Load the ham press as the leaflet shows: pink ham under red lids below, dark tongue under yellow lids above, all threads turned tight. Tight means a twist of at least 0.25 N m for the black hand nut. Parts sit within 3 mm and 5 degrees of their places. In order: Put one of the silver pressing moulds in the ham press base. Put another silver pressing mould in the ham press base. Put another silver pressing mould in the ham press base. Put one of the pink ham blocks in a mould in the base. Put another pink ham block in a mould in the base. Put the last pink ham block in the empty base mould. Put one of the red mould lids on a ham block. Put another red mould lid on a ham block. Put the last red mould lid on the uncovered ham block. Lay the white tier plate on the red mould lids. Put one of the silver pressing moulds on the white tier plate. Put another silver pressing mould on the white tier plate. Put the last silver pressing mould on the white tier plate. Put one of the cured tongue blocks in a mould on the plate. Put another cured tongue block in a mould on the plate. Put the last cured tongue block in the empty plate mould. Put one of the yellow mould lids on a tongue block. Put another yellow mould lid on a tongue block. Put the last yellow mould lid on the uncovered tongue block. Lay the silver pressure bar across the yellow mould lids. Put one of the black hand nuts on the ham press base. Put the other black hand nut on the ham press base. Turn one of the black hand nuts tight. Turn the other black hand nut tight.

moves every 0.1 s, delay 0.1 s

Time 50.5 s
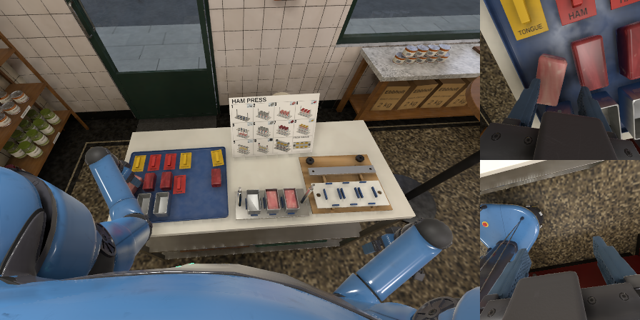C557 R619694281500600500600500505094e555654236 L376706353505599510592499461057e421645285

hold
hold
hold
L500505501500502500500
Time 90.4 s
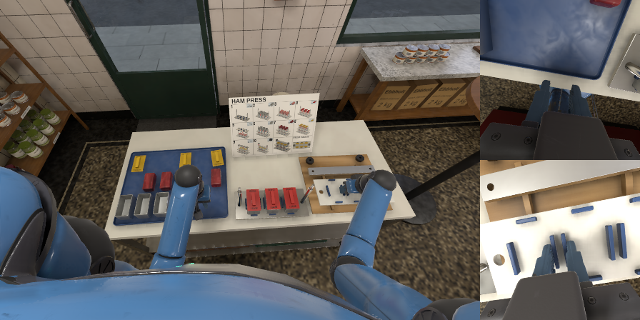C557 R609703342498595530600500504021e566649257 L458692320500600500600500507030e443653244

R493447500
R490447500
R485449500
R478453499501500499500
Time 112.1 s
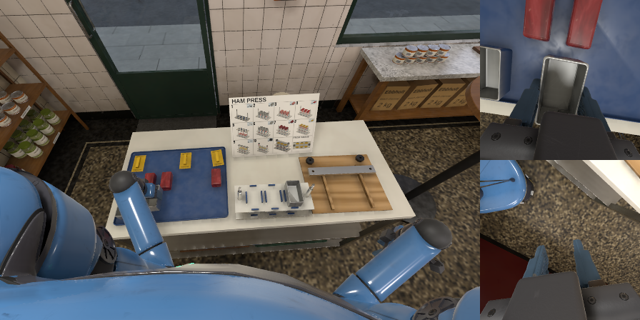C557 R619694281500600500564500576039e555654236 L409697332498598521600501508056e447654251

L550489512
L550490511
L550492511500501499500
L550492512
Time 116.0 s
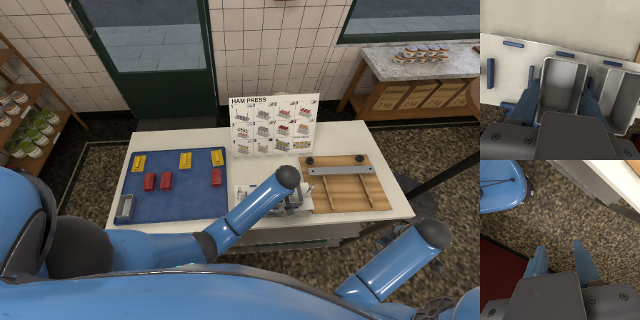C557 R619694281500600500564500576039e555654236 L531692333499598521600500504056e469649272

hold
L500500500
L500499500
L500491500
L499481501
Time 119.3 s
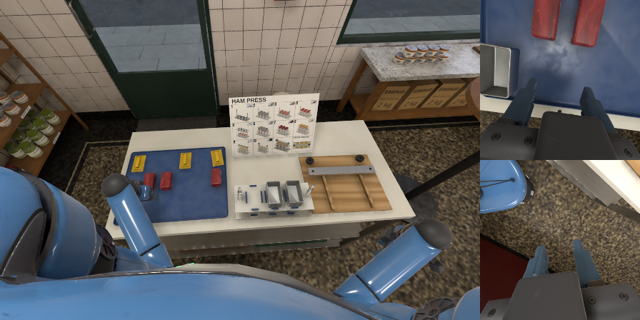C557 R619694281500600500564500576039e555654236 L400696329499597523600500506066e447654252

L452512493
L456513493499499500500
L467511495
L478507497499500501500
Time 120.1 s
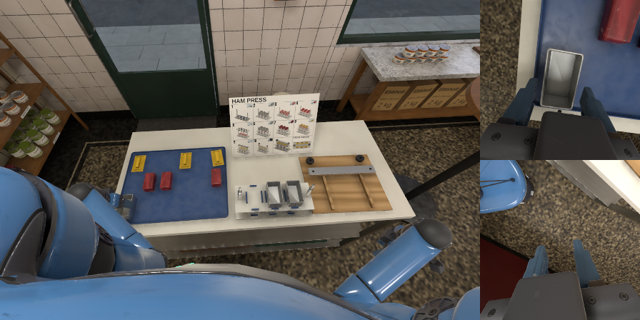C557 R619694281500600500564500576039e555654236 L373704325499598521600500506066e436653262

hold
L500509503500499500500
L500518505
L500520505500499500500
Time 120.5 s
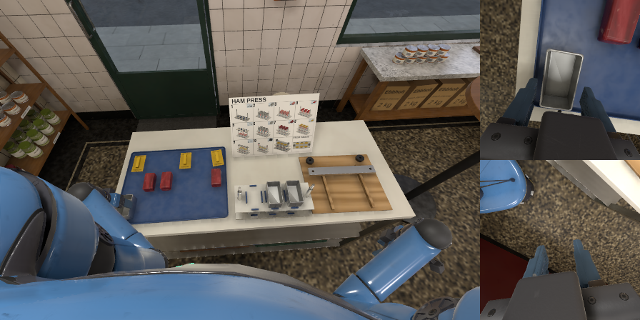C557 R619694281500600500564500576039e555654236 L373704325498598521600500506066e436653262

L499517504
L499509503
L500502501
hold
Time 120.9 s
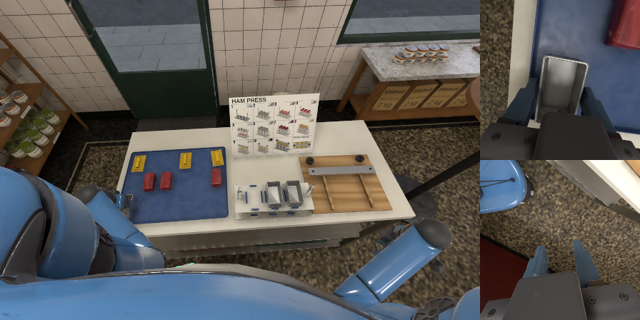C557 R619694281500600500564500576039e555654236 L373713327499598521600500507066e435653263

L500500499500500500479
hold
hold
hold
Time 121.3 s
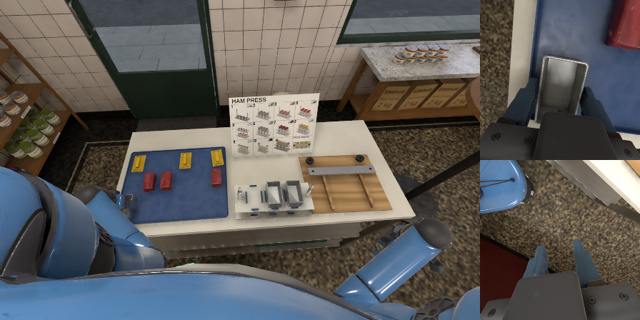C557 R619694281500600500564500576039e555654236 L373713327498598521600500507065e435653263

hold
hold
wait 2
L502489500
L505477500
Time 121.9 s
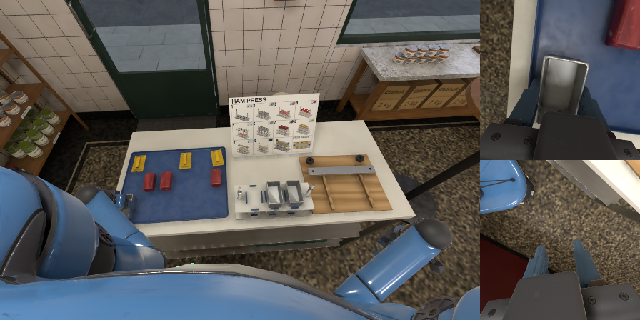C557 R619694281500600500564500576039e555654236 L373712327499598521600500507056e435653263

L517468501
L530465501499500499500
L540467501
L546471502
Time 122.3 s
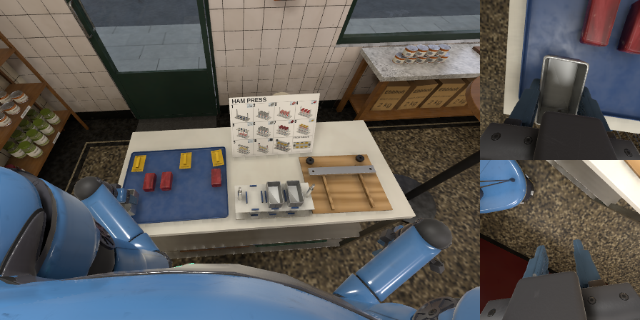C557 R619694281500600500564500576039e555654236 L381700327498598520600500508056e439653260

L549475502500501499500
L550477502499501499500
L550479502
L551480502
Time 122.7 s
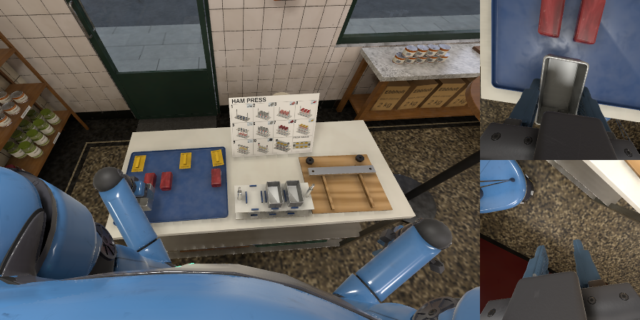C557 R619694281500600500564500576039e555654236 L404687328499598519600500507056e446654254

L551480502
L551480503501501500500
L552481503502501500500
L552482503503500499500
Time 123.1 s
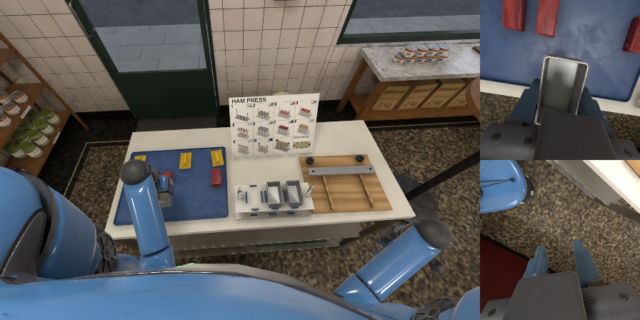C557 R619694281500600500564500576039e555654236 L427678329498598520600501507056e448653248

L552482503504500499500
L552482503504501499500
L553482504505501498500
L553483504506501497500
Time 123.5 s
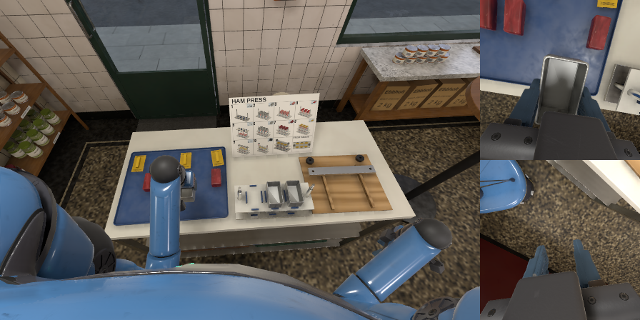C557 R619694281500600500564500576039e555654236 L447671330498597525600501507056e445653246

L554484503506501496500
L554484503505501496500
L555485503505501495500
L555487503504501494500
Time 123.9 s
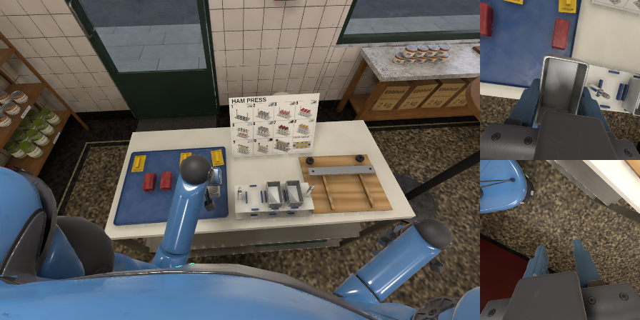C557 R619694281500600500564500576039e555654236 L471664332502594533600496505056e444654251

L555489502503501495500
L556493502501501496500
L553501501499501497500
L546510501496501499500
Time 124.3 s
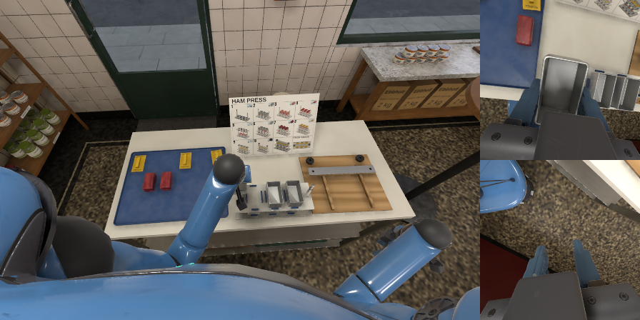C557 R619694281500600500564500576039e555654236 L495659332508592537599489504056e451653260

L535522500493501503500
L524534498491500506500
L513542498492500506500
L505544498493501505500
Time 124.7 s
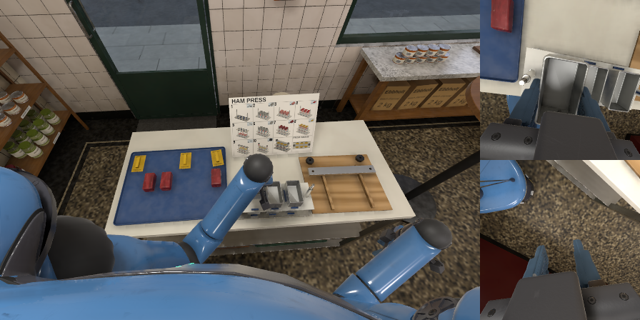C557 R618694281500600500564500576039e555654236 L511671332503596527600495505056e458652267

L500535498495501503500
L499523499
L499513500
L500506500
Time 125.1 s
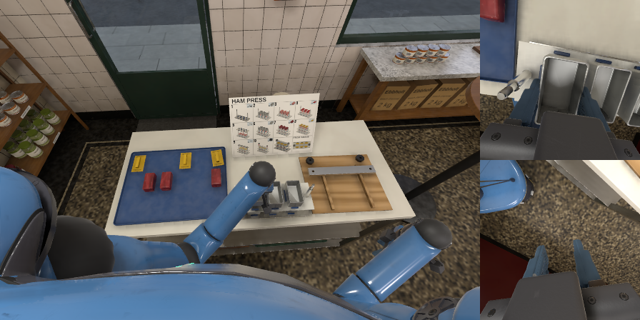C557 R619694281500600500564500576039e555654236 L512685332499598521600500504056e458652266

hold
L500500500
hold
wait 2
L499504499
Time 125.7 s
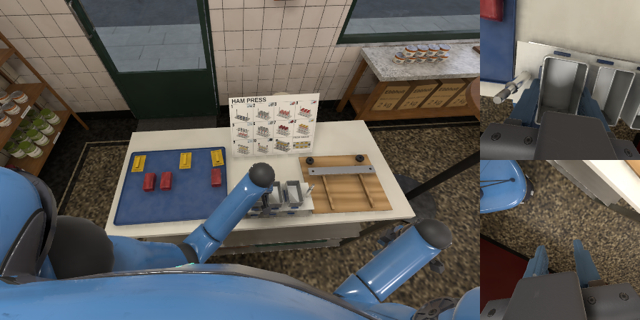C557 R619694281500600500564500576039e555654236 L512686332500598521600500504056e457652266

L498510499
L498512499
L499510499
L500506499
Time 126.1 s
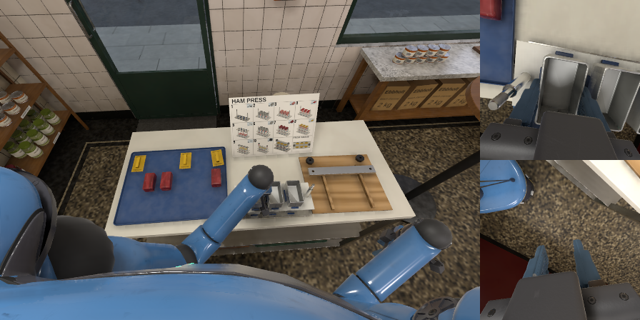C557 R619694281500600500564500576039e555654236 L511690332500598521600499504056e456652265

hold
hold
L500500500500500500510
hold
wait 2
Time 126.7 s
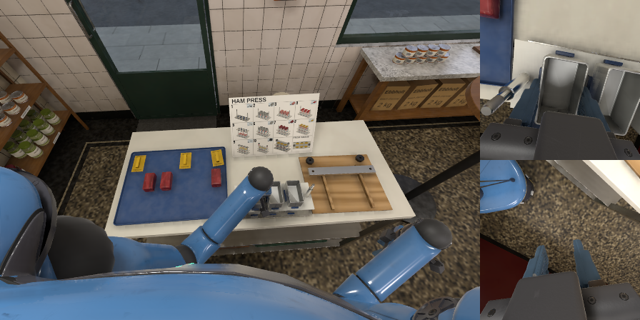C557 R619694281500600500564500576039e555654236 L511692331499598521600500504056e456652264

hold
hold
L500494500
L500484500
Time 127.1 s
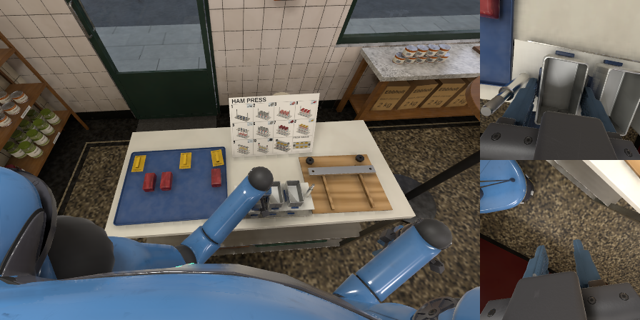C557 R619694281500600500564500576039e555654236 L511692331499598521600500504066e456652264

L501474503
L503468508500499500500
L502470515
L498478523499499500500
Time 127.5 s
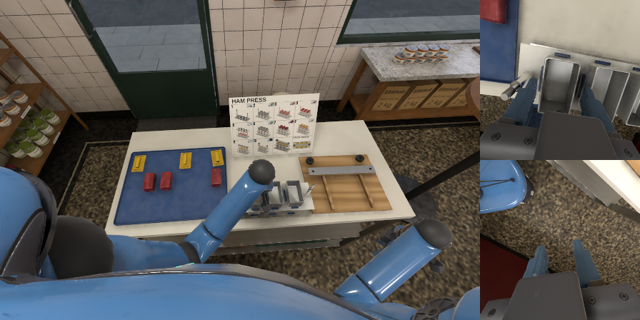C557 R619694281500600500564500576039e555654236 L512681333500598521600499505066e459652268

L490488529497499500492
L478499533496499500500
L468509533496499501500
L463518529497499500500
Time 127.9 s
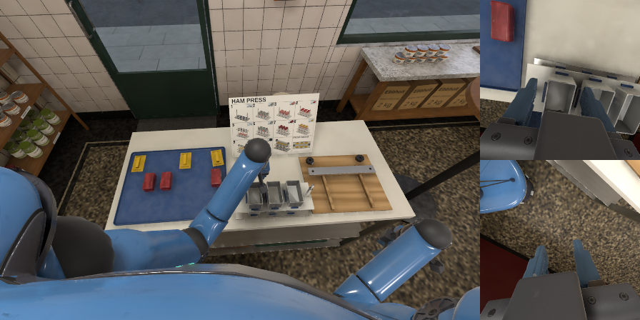C557 R618694281500600500564500576039e555654236 L509675343500598518600499506066e462649277

L461524523498499500500
L461529518499499500500
L462532516499499500500
L463534515499499500500
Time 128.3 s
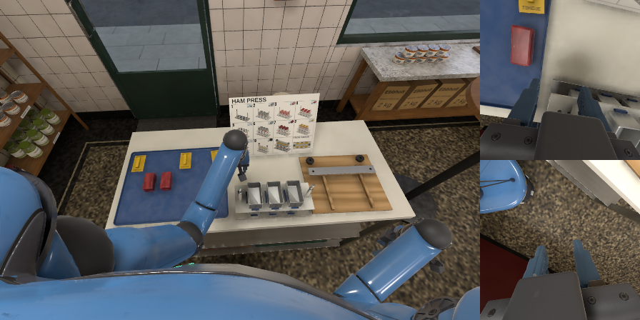C557 R619694281500600500564500576039e555654236 L490686357499599513600500508058e458649279

L464534514499499500500
L466533513
L471528511500500501500
L480520507
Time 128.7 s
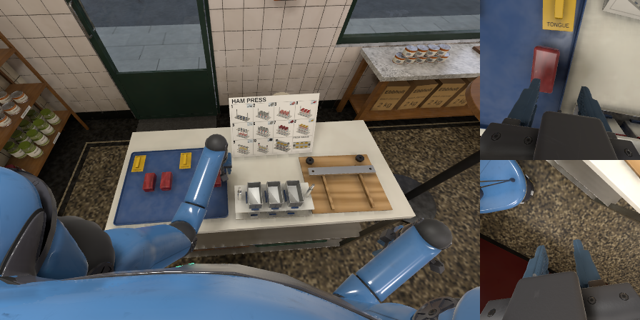C557 R619694281500600500564500576039e555654236 L474701363500599511600499509058e453649280

L489511504
L496504501
L499500500500500500500
hold
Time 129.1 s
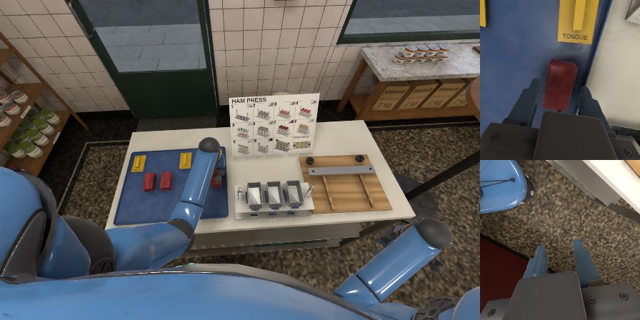C557 R619694281500600500564500576039e555654236 L468707365499599511600500509058e452649281

hold
L501504497500501500500
L501509494
L500511495
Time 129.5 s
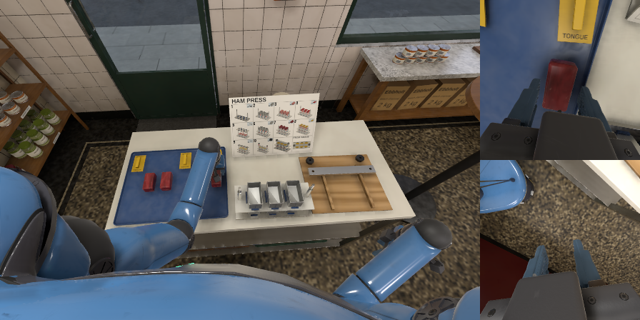C557 R619694281500600500564500576039e555654236 L468708365499599510600500508058e451649281

L500510498
L500506499
hold
hold
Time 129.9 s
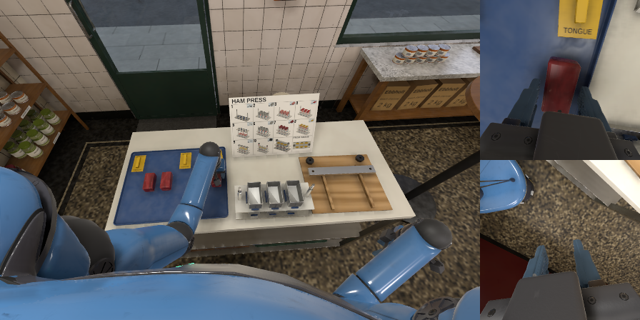C557 R619694281500600500564500576039e555654236 L468712364499599510600500508058e451650280

L500500500500501500477
hold
hold
hold
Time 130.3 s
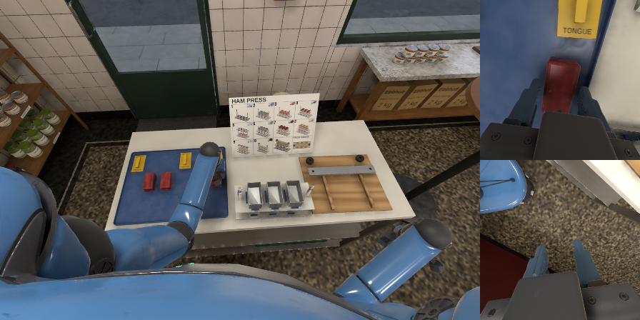C557 R619694281500600500564500576039e555654236 L468712364499599510600500507049e451650280

hold
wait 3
L501490500
L503479500
L512469499501500500500
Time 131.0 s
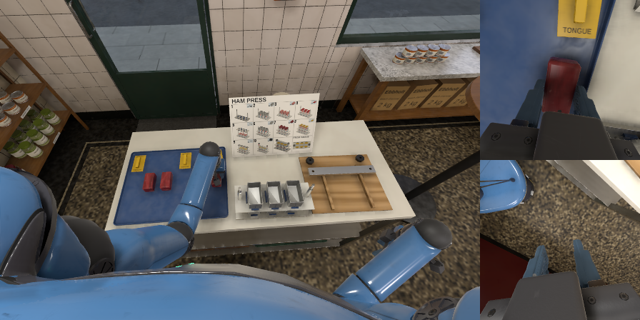C557 R619694281500600500564500576039e555654236 L468710364499599510600500507045e451650279

L522463498
L531463497
L537466497501500499500
L541469498
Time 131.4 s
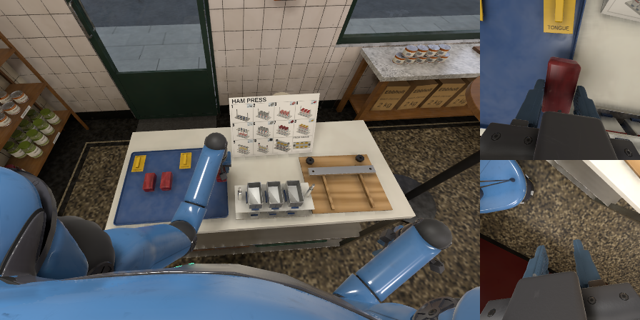C557 R619694281500600500564500576039e555654236 L477696363499599511600500507045e454649281

L542472498501500499500
L543473497502500498500
L544475495503501498500
L544477493502501498500
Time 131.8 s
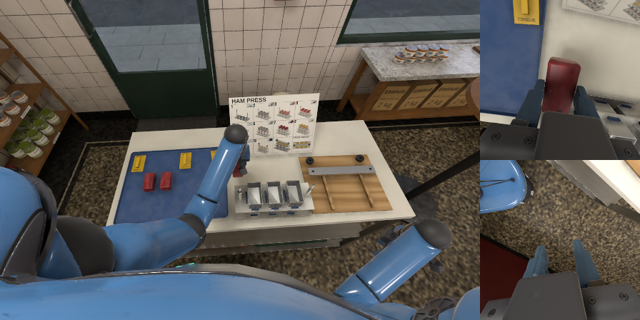C557 R619694281500600500564500576039e555654236 L496683361501599514600498507045e461647285

L545479491
L545483485499501500500
L544487481498501500500
L543491477498501501500
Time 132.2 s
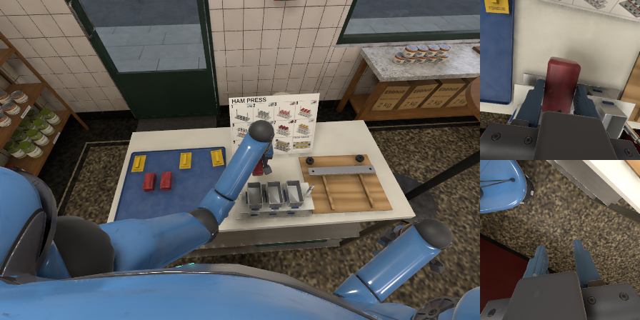C557 R619694281500600500564500576039e555654236 L514675358502599516600497506045e470643288

L542494474498501501500
L541498471498501501500
L540502470498500501500
L535506472
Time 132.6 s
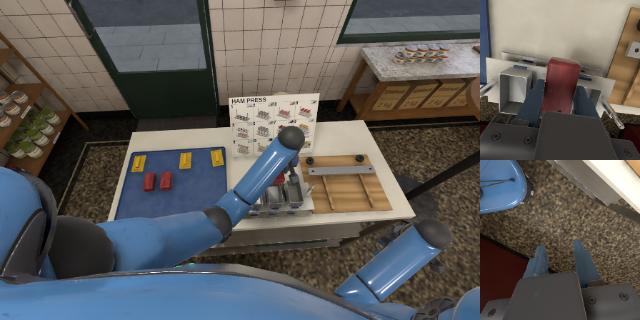C557 R619694281500600500564500576039e555654236 L535671346500599512600499504045e480640287

L529508476
L520508483
L512506489
L506503494499501500500
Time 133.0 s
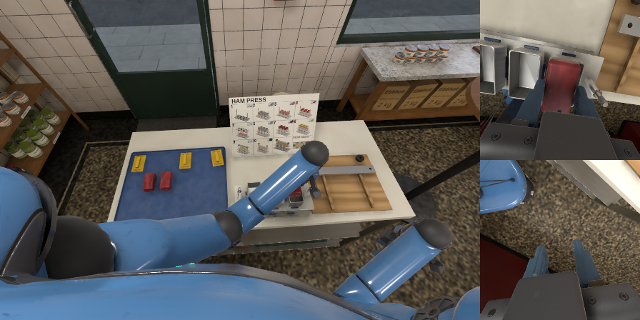C557 R618694281500600500564500576039e555654236 L548675335499599511600500505045e486638284

L503501497
L502500498
hold
hold
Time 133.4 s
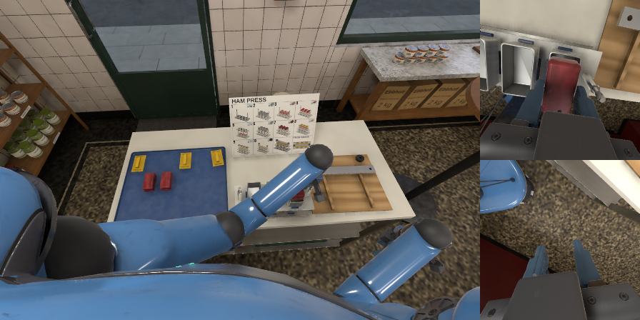C557 R619694281500600500564500576039e555654236 L551676333499599510600500504045e487638283

hold
hold
L500504501
L501509501
L501513500
